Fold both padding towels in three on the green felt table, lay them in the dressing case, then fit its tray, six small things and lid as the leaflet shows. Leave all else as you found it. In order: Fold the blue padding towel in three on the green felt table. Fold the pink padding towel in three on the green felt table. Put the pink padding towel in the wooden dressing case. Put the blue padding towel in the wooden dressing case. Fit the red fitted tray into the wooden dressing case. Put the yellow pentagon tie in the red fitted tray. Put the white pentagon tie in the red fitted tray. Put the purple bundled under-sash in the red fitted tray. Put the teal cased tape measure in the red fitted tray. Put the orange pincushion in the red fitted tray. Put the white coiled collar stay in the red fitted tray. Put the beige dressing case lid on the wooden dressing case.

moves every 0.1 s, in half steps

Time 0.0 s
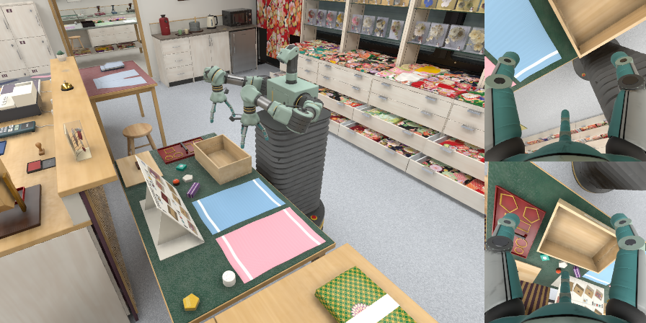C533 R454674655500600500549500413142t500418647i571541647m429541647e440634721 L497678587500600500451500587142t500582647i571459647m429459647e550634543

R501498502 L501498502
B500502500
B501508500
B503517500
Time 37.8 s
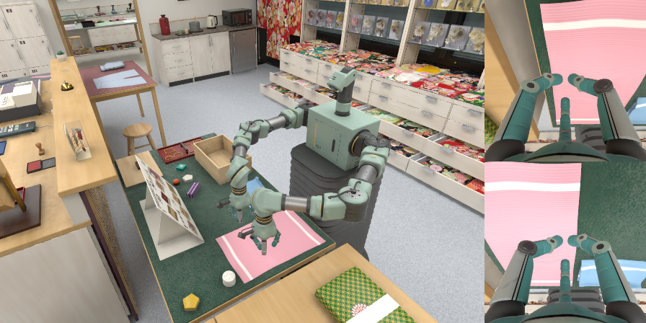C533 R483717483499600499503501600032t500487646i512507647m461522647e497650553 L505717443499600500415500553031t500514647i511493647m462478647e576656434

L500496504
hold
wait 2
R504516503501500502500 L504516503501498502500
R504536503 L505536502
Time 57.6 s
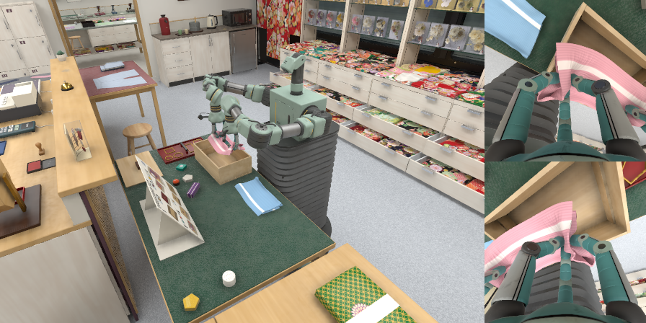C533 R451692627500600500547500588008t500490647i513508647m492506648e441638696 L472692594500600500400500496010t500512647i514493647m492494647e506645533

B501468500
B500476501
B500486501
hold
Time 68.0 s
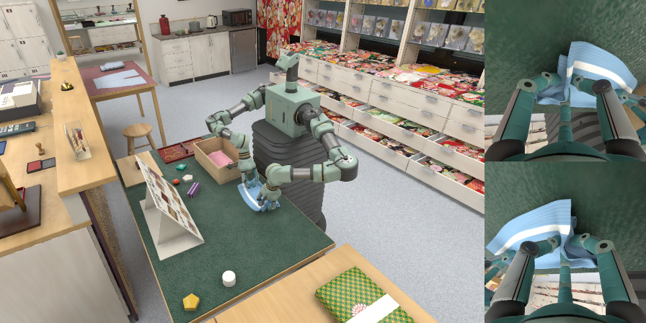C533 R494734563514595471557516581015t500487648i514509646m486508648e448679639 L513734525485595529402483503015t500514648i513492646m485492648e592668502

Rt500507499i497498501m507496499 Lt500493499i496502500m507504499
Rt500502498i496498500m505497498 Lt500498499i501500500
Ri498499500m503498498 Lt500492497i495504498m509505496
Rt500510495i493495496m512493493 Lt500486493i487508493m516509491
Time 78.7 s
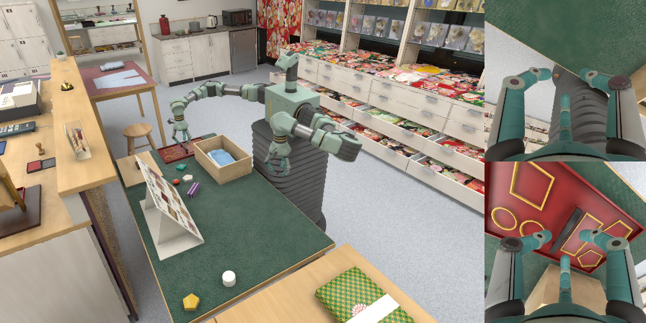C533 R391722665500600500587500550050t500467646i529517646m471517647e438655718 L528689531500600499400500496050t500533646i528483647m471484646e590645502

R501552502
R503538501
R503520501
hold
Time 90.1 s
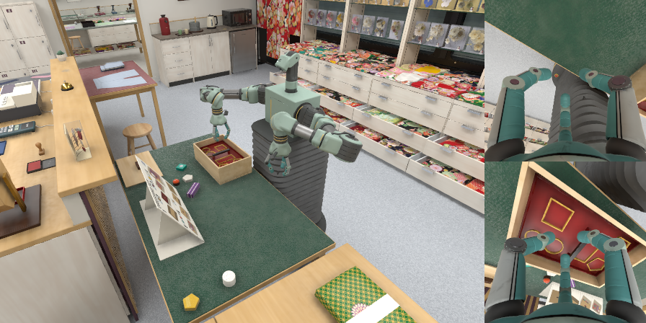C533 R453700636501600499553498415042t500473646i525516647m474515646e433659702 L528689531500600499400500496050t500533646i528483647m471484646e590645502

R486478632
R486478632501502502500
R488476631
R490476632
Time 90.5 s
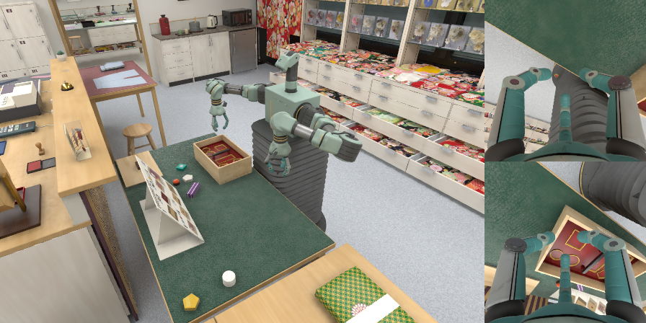C533 R450696663500600499552499415042t500473646i526516647m474515646e442656728 L528689531500600499400500496050t500533646i528483647m471484646e590645502

R492476631
R497478631
R503478631
R511478629503500501500
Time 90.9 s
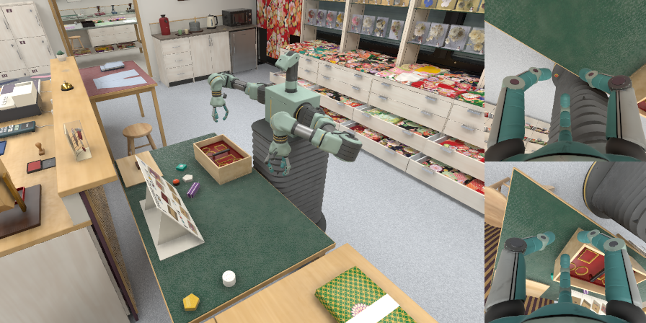C533 R449692687501600499552499415042t500473646i526516647m474515646e459654751 L528689531500600499400500496050t500533646i528483647m471484646e590645502

R515478620
R518482594t500501500
R514488564
R510494533
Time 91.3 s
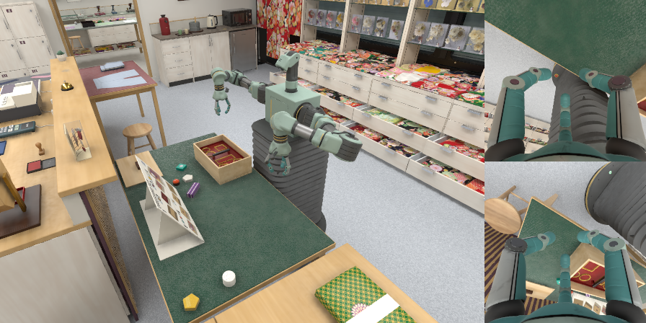C533 R452690702500600499552499415042t500474646i526516647m474515646e476654764 L528689531500600499400500496050t500533646i528483647m471484646e590645502

R504496513
hold
hold
hold
hold
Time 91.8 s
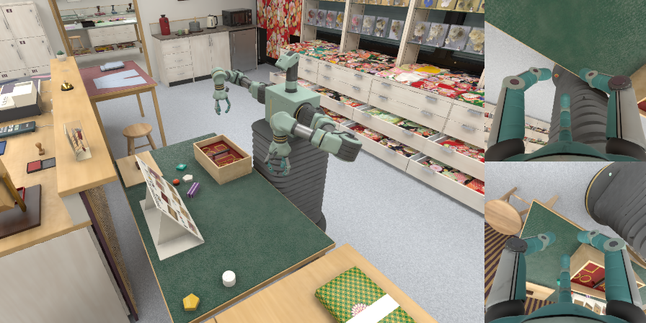C533 R452689704500600500552500415042t500474646i526516647m474515646e478654765 L528689531500600499400500496050t500533646i528483647m471484646e590645502

hold
R502498499
R504498498
hold
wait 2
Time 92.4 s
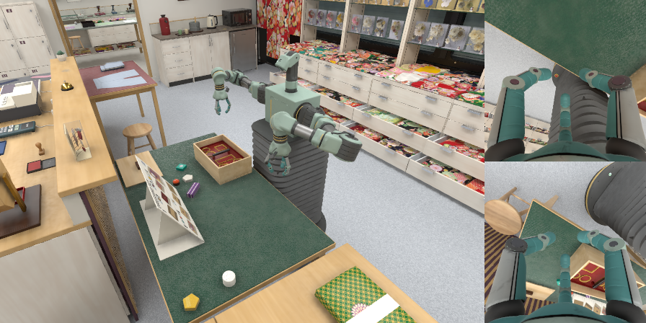C533 R452690704500600500552500415042t500474646i526516647m474515646e478654765 L528689531500600499400500496050t500533646i528483647m471484646e590645502

hold
B500503506
B500508516
B500514528
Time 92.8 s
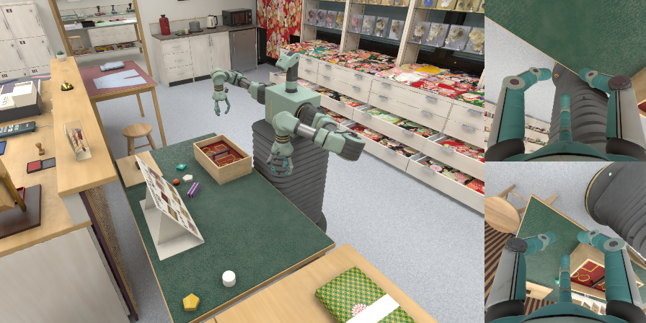C533 R451690701500600500554499416042t500474646i526516647m474515646e476654762 L531688530500600499400500494050t500533646i528483647m471484646e593645501

B499520539
B499526550
B498531560
B498534567
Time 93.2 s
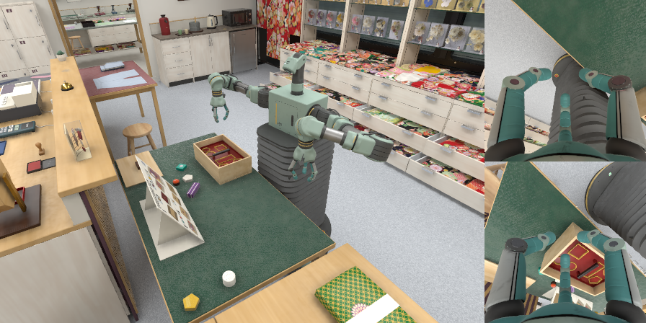C533 R450690672500600500567500426042t500474646i526516647m474515646e466654741 L557689516500600499402500478050t500533646i528483647m471484646e619646499

B497537573
B497539577
B497540580
B497541580
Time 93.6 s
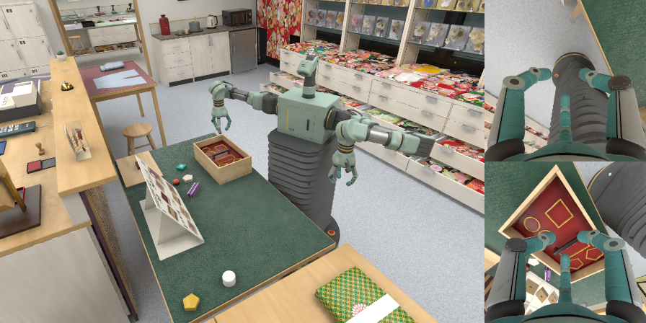C533 R455690639500600500580500440042t500474646i526516647m474515646e456654705 L590689507500600499409500459050t500533646i528483647m471484646e658645502

B497541579
B497539576
B497536572
B497533566
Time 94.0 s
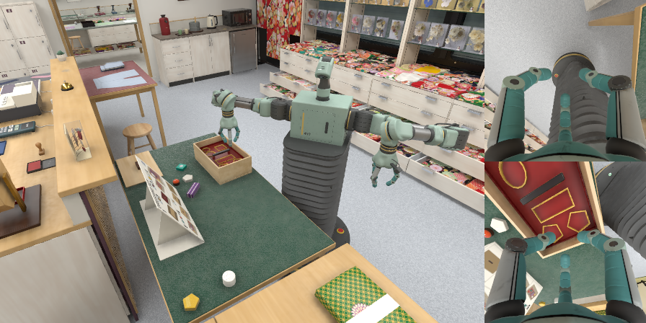C533 R471689598500600500592500462042t500474646i526516647m474515646e455654667 L635689504500600500422500438050t500533646i528483647m471484646e697645515

B498529557
B499524548
B500518537
B500513526
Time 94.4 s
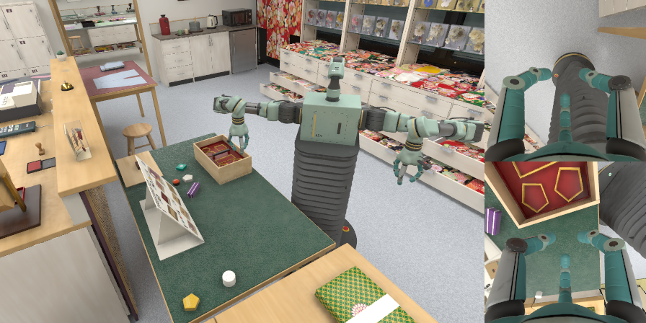C533 R483689579500600500597500474042t500474646i526516647m474515646e459654643 L658689507500600500430500428050t500533646i528483647m471484646e721645528

B500507514
B501502507
B505499510
B512497521
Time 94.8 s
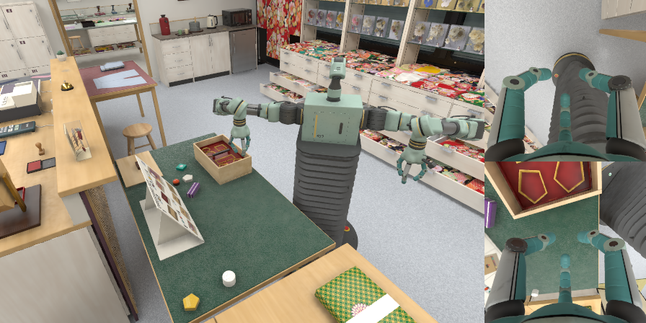C533 R484689575500600500597500478042t500474646i526516647m474515646e459654637 L661688509501600499433500426050t500533646i528483647m471484646e725645531

B519496534
B525496545
B531496555
B535495563
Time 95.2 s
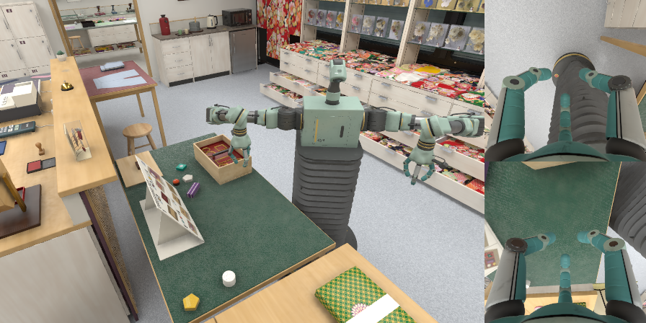C533 R486690547500600500600500492042t500474646i526516647m474515646e453654609 L670689507501600500444500417050t500533646i528483647m471484646e729645537

B539495570
B542495575
B544495579
B544494581
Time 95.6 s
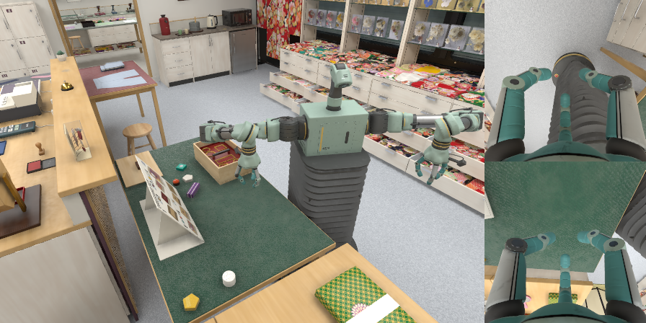C533 R496690506500600500599500514042t500474646i526516647m474515646e450654561 L685689507501600500464500407050t500533646i528483647m471484646e736645550

B544494581
B543495578
B541495574
B538495569
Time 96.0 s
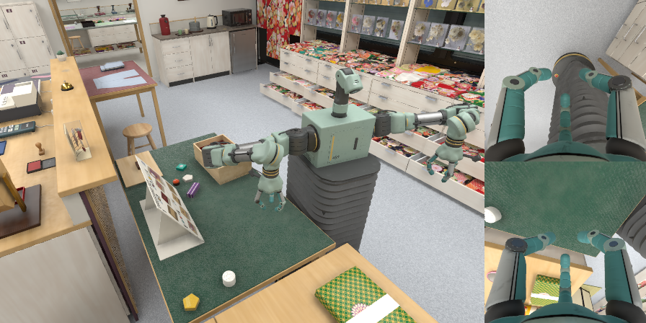C533 R516690468500600500593500536042t500474646i526516647m474515646e459654510 L700689512501600500486500401050t500533646i528483647m471484646e740645565

B534495562
B529496553
B523496542
B517497531
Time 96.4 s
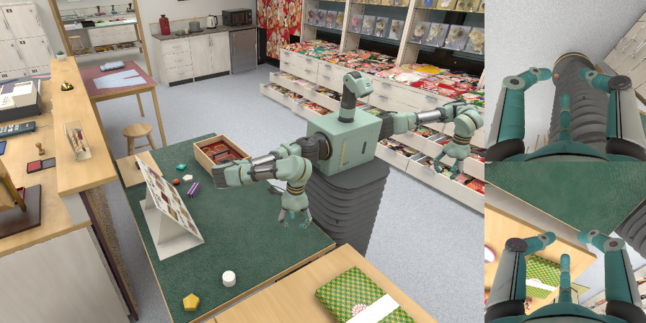C533 R533690446500600500587500549042t500474646i526516647m474515646e472654477 L709689516501600500500500400050t500533646i528483647m471484646e740645576

B511498520
hold
hold
hold
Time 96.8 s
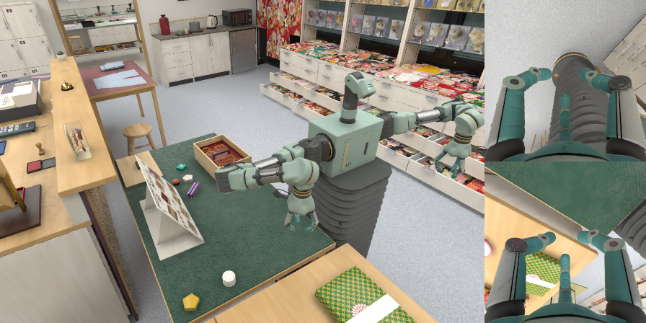C533 R536689444500600500586500551042t500474646i526516647m474515646e475654470 L710689517501600500502500400050t500533646i528483647m471484646e740645579

hold
hold
hold
R476504492500508500500
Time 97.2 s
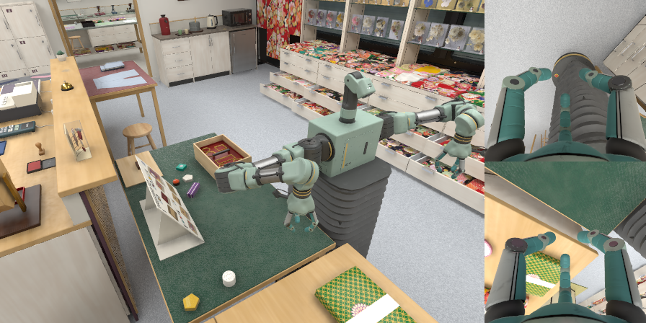C533 R536690443500600500586500551042t500474646i526516647m474515646e475654470 L710689517501600500502500400050t500533646i528483647m471484646e740645578

R447512484498516501500
R413520474498526501500
R394526468498532501500
R383530463498534501500
